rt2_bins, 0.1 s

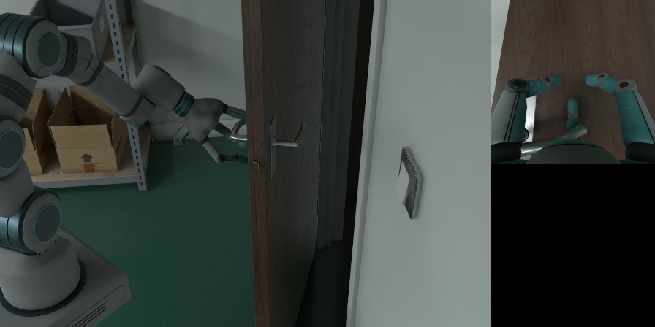R 613 -27 935, 49 -60 -64, 87 30 39, 55, tips 0 -39 179, 33 19 179, -32 18 178. Camera -325 -902 1809, 59 56 -59, 66 -75 -4

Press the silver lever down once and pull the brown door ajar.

0 124 137 130 128 128 127 179 128 128 128 128 128 128 127 129 128
